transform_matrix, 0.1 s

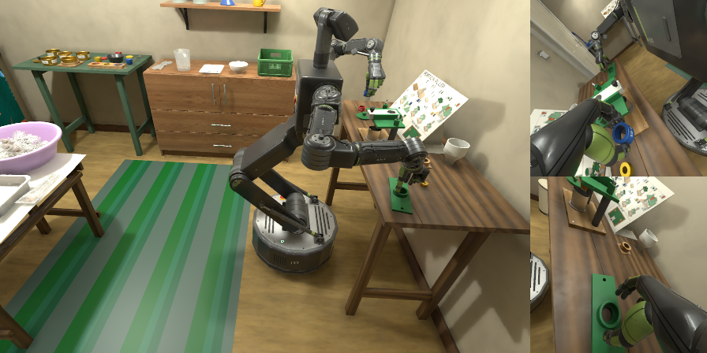R 327 -401 848, 0 0 -100, 71 70 0, 64, tips 15 7 125, 23 86 125, 7 87 125, -10 40 66, -21 39 60. L 303 173 988, 1 -1 -100, -5 100 -1, 30, tips 15 -24 124, 24 -70 125, 6 -67 125, -10 -43 56, -22 -42 51. Base. Camera -157 -1244 1476, -2 80 -60, 100 5 3
right matrix: -0.703 0.711 -0.004 0.327 0.711 0.703 0.004 -0.401 0.006 0.001 -1.000 0.848; gripper: 0.064; thumb: 0.015 0.007 0.125; index: 0.023 0.086 0.125; middle: 0.007 0.087 0.125; ring: -0.010 0.040 0.066; little: -0.021 0.039 0.060
left matrix: -0.999 -0.049 0.010 0.303 -0.050 0.999 -0.011 0.173 -0.009 -0.011 -1.000 0.988; gripper: 0.030; thumb: 0.015 -0.024 0.124; index: 0.024 -0.070 0.125; middle: 0.006 -0.067 0.125; ring: -0.010 -0.043 0.056; little: -0.022 -0.042 0.051
base: 0.000 0.000 0.000

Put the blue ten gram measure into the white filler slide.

right matrix: -0.703 0.711 -0.004 0.327 0.711 0.703 0.005 -0.402 0.007 0.001 -1.000 0.848; thumb: 0.015 0.007 0.124; index: 0.024 0.086 0.126; ring: -0.010 0.041 0.065; little: -0.021 0.039 0.059
left matrix: -0.984 -0.180 -0.006 0.315 -0.179 0.983 -0.050 0.144 0.015 -0.048 -0.999 1.023; gripper: 0.015; thumb: 0.017 -0.039 0.120; index: 0.023 -0.062 0.123; middle: 0.006 -0.061 0.123; little: -0.021 -0.041 0.051
